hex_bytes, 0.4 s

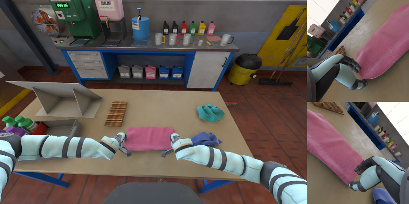R 107 624 272, 0 100 0, 2 0 100, 30, tips 13 18 104, 18 61 105, 4 61 105. L -163 624 277, 0 100 -1, -1 -1 -100, 31, tips 12 -18 104, 18 -61 105, 3 -61 105. Base. Head 0 45. Camera 1504, 0 72 69, 100 0 0

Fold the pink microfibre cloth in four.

7817ED6297F080E710A028008008008008008008008008007FA7DB62C8197E492D9E9800800800800800800800800800800800800800800
